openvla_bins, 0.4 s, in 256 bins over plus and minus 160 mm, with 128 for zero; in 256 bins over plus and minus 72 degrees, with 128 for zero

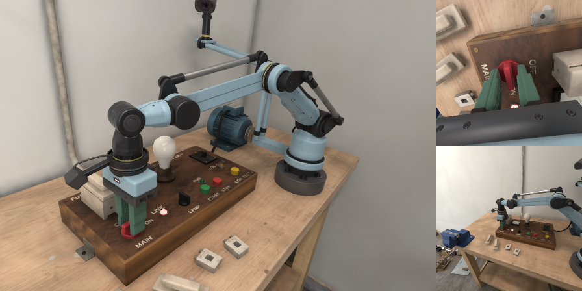R -169 150 534, -9 90 42, -79 -32 52, 27. Camera 1340, 9 -90 -42

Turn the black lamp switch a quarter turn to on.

133 108 122 128 126 127 73
